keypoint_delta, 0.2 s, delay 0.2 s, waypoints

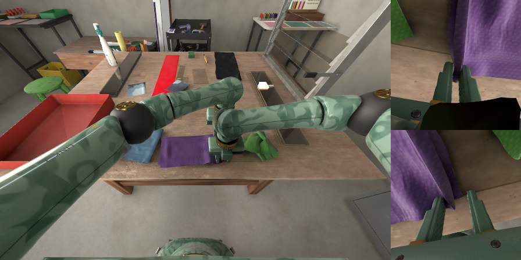R 109 474 247, 8 100 -1, 100 -8 0, 31. L 95 447 357, -4 100 -2, -100 -4 1, 10. Base. Head 0 50. Camera 497, 0 77 64, 100 0 0

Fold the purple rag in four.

R513499501473495510482505510 L500499503503501500494501501 B500500500
